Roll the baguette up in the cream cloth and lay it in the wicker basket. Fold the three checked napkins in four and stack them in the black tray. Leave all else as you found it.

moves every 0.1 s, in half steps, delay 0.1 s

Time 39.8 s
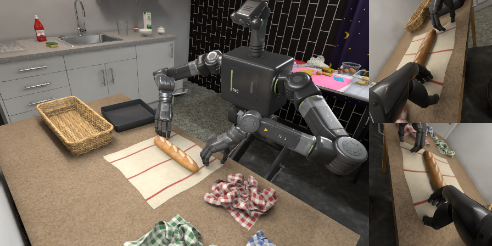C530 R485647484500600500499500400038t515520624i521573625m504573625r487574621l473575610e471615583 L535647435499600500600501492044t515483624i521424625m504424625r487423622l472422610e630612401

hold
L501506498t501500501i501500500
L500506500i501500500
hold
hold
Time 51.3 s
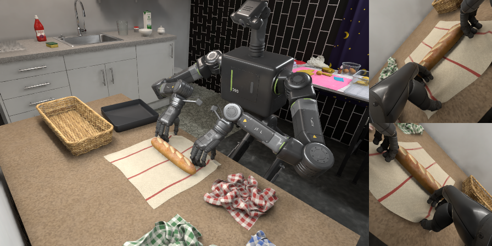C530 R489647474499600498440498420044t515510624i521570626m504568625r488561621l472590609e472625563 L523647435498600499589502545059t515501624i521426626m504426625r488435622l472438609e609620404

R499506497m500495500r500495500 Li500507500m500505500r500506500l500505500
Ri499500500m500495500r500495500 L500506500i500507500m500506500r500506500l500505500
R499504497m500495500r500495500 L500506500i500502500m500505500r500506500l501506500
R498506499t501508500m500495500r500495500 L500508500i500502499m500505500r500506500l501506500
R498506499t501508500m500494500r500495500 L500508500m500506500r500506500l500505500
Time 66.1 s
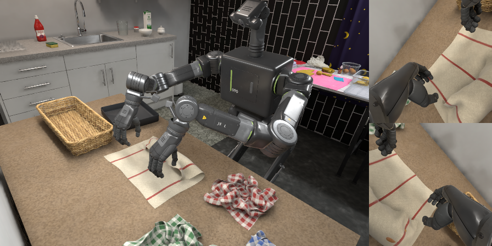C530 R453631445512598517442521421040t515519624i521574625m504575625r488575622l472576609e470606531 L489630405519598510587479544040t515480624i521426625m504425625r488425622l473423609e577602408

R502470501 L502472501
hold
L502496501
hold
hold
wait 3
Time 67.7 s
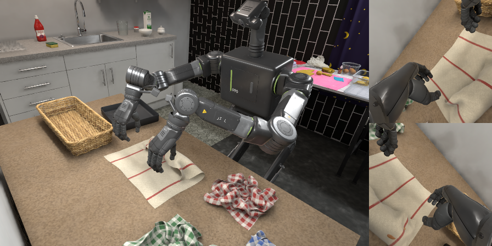C530 R453626445512598517442521421040t515519624i521574625m504575625r488575622l472576609e469603530 L489626405519598510587479544042t532474625i521414626m504419627r487422622l473423609e576599408

Lt523437458i504457478m500438478r496447484l490467486
Lt494447461i503475481m501463481r497458482l491468482
Lt485470478m501484488r498473481l494476483
Lt487488492i501494494m500493492r499487488
Lt494496498m500494493l499495495
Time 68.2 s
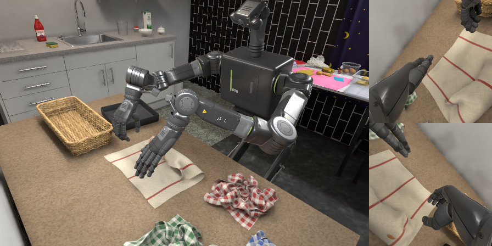C530 R453626445512598517442521421040t515519624i521574625m504575625r488575622l472576609e469603530 L489626405519598510587479544029t560399576i527358599m505351608r482360602l461380589e576599408

Rt503502500i500503500 Ll500499498
Rt526514499i501516500m500510502r500504501l500501500 Li500499498
Rt547535487i503545491m500532502r499520501l497508499 Ll500499498
Rt547554470i504553481m500556493r497539496l492524493 Ll500499499
Rt522562457i504543478m501562478r496553484l490535485 Li500499498
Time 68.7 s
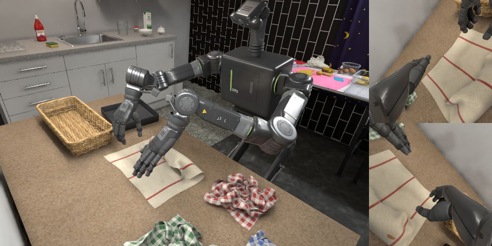C530 R453626445512598517442521421046t554542618i523607622m503598628r487588623l471582609e469603530 L489626405519598509587479544029t556396574i527358598m504347602r482355598l460378585e576599408

Rt491552462i502525481m501537481r497542481l492530483
Rt485530477m501516487r498527481l496520484
Rt491511492i501506494m500506493r499513488
Rt496503499m500506493l499506494
R507498504t497502500 L506498505499500502500
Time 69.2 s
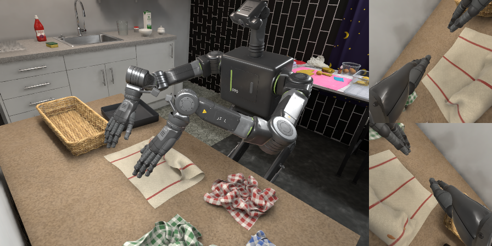C530 R453626445512598517442521421030t558602574i527643597m504650605r483643599l461620587e469603530 L489626405519598509587479544028t556396574i527359600m504347602r482355598l460377585e576599408

R515500510496500503500t497501501 L514500512497500505500
R528502516492498507500t499501500 L525504522495500509500
R542506524486496509500t501500500 L535508532494502512500e546524481
R551510528486496511500t499501499 L544512541492502516500
R555514533484496510500t498501500 L548516543491502518500
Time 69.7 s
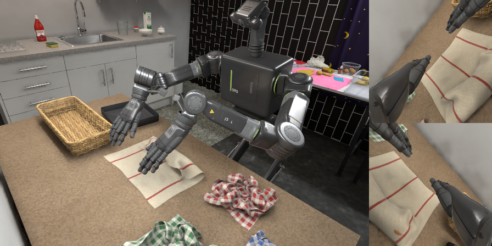C530 R459628449507599510442513419030t556604575i527644597m504653602r483644598l460623585e469607534 L494627409512599506589487544028t556396574i526359600m504347602r482355598l460377585e582602406

R555516533483494511500t499500500 L547518544492500520500
R555518533483494511500 L545520543492500520500
R553522532483494511500t501500500 L542522544492500520500
R552522529483496511500 L541524543491502518500
R550526530480496512500 L541526543490502520500
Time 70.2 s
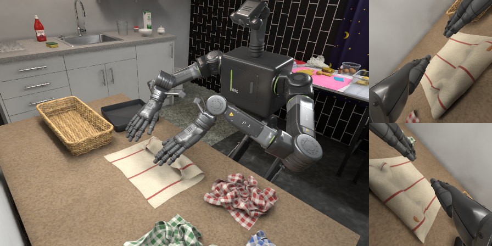C530 R472632456497600496446495416030t556604574i527644597m504653602r483644598l460623585e469616548 L504632419494600497589506544028t556396574i526359600m504347602r482355598l460377585e596611403

R550526530479496514500 L539526542489502521500
R549530532477496513500 L539530542490502524500
R548532529477496513500e517534558 L536532543489502526500e552536509
R544536529477498515500e522534558 L534538542489502526500e552538513
R541540525477498515500 L529540540487502525500
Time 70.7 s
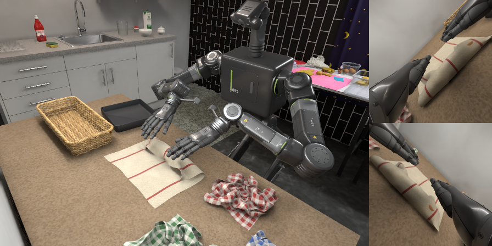C530 R483640462486596477450473418030t556604574i527644597m504653602r483644598l460623585e472626561 L512640429475596488587528541028t556396574i526359600m504347602r482355598l460377585e610620404

R535540520477498513500 L522542532488502523500
R527542514481498511500 L514540525490502520500
R517536506486500509500 L508534515494500515500
R510528503490500506500 L504528509495500509500
R506518501494500504500 L504520506497500505500
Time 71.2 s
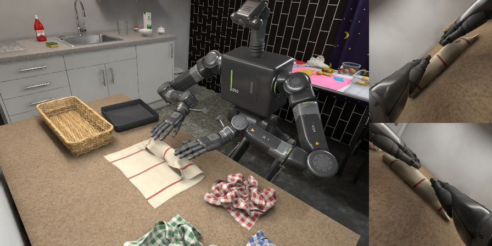C530 R489649465477589462454455423030t556604574i527644597m504653602r483644598l460623585e479634573 L516649435459589481581545538028t556396574i526359600m504347602r482355598l460377585e620630409

L503510504498500504500
hold
R502498501
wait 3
R500498500 L500496500
hold
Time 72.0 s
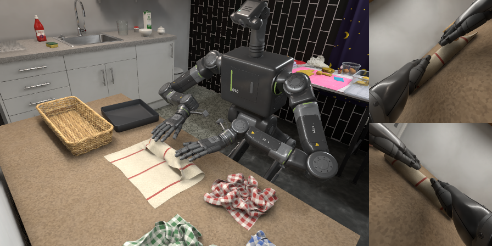C530 R489651465476588460455453424030t556604574i527644597m504653602r483645598l460623585e481636575 L516651436457588480580547537028t556396574i526359600m504347602r482355598l460377585e622632410

hold
R500498500
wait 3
R501500503
L500500500
R502502501 L500502500
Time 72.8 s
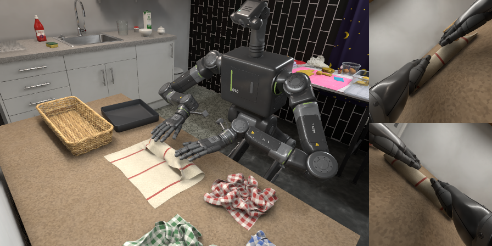C530 R489651465476588460455453424030t556604574i527644597m504653602r483645598l460623585e481636575 L516651436457588480580547537028t556396574i526359600m504347602r482355598l460377585e621632410

R502502501 L502502501
R502502501 L502502501
R500502500 L502502501
R500502500 L502502501
R502502501 L502502501
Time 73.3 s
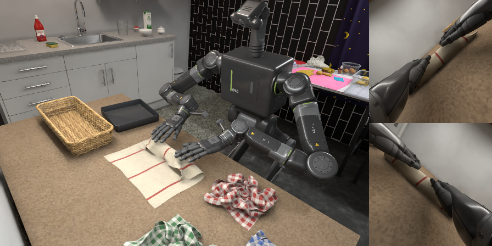C530 R489652465476588460454453424030t556604574i527644597m504653602r483645598l460623585e481636575 L516652436457588480580547537028t556396574i526359600m504347602r482355598l460377585e622632410

hold
R502500501 L502502501
R502502501 L502502501
L500502500
L500500500
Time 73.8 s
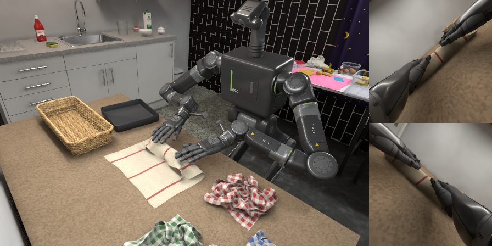C530 R489653465476588460454453424030t556604574i527644597m504653602r483645598l460623585e482637575 L516653436457588480580547537028t556396574i526359600m504347602r482355598l460377585e622633411

hold
Li500497496
Li500497495
Li501496494
R500500500 Li501497496
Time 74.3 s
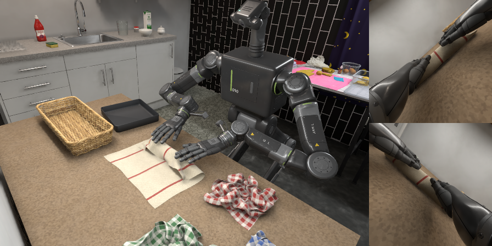C530 R489653465476588460454453424030t556604574i527644597m504653602r483644598l460623585e482637575 L516653436457588480580547537029t556396574i526358599m504347602r482355598l460377585e622633411

L502500501i500498497
R502502501 Li500499498
L502502501
R502502501 L502502501i500498497
L502504501i500497496
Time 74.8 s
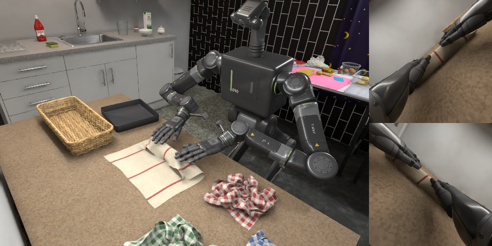C530 R489654465476588460455453424030t556604574i527644597m504653602r483645598l460623585e482637575 L516654436457588480580548537029t556396574i527358599m504347602r482355598l460377585e622633411

R499502502
R501502503
R501504503i500500499 Li501498496
Ri499499500 Li501498495
R500502500i499499500 L500500500i501498495
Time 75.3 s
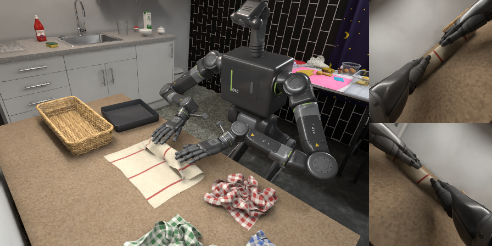C530 R489654465476588460455453424030t556604574i527645596m504653602r483644598l460623585e482637576 L516654436457588480580548537030t556396574i527356597m504347602r482355598l460377585e622633411

R500502500i500499500 Li501497494
Ri500499499 Li500496493
Ri500499498 Li500496493
Li500499498
Ri500500497 Li500501501
Ri500499500
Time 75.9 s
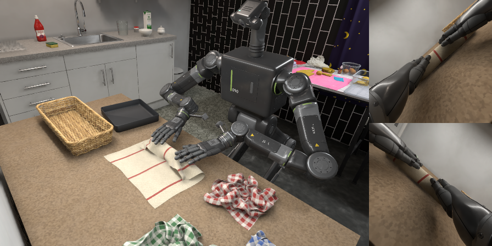C530 R489655465476588460455453424030t556604574i527644594m504653602r483645598l460623585e482637576 L516654436457588480580547537030t556396574i527355595m504347602r482355598l460377585e622633411

hold
Ri500498502
Ri500498502
R500500500i500498503 L500500500i500499497
R498500499i500498503 L498502499i500499497
R496500495i500498504 L496502495i500499496
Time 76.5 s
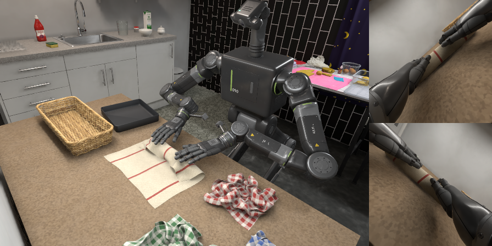C530 R489655465476588460455453424030t556604574i527644594m504653602r483645598l460623585e482637576 L515654436457588480580548537030t556396574i527356597m504347602r482355598l460377585e622633411

R494500495i500498504 L494500495i501499496
R491502491i500496506 L491498491i501500498
R491500491i500498504 L491498491i500501502
R489500490i500497504 L489500490i500500502
R487500491i500498503 L488500489i499502503
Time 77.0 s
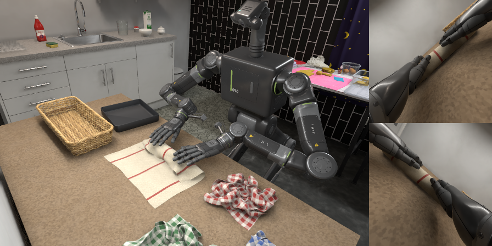C530 R487655463476588460455453424030t556604574i527644596m504653602r483645598l460623585e482637575 L514655434457588480580547537030t556396574i527355594m504347602r482355598l460377585e622633411

R485502490 L488500489i500501502
R486504488 L486502488
R486504488i499498502 L488504489
R486504488 L488504489
R488504489i499497503 L488502489i500502503
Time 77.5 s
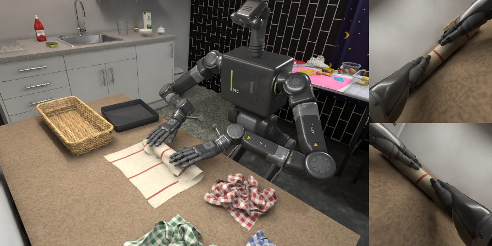C530 R484654460476588459455452425030t556604574i527645595m504653602r483645598l460623585e481637573 L511655431457588480580548537030t556396574i527355595m504347602r482355598l460377585e620633411

R488504489 L486502488i500503503
R486504488i499497503 L486502488
R484504487 L487502486i500503503
R485506490i500498501 L487504486i500502502
R485506490i500499500 L487504486t499501502
